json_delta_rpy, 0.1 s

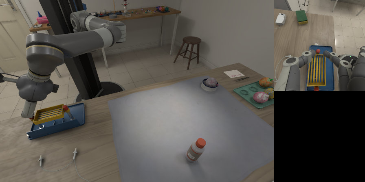R 249 -640 896, -52 -32 -79, -61 79 9, 24, tips 0 -25 176, 30 125 157, 0 23 178, -30 124 157. Base. Camera 770 -785 1273, -27 68 -68, 94 35 -3

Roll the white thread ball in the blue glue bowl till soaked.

{"arm": {"position": {"x": 14.1, "y": 13.7, "z": 3.4}, "rotation": {"roll": -0.3, "pitch": -0.3, "yaw": 3.2}}}
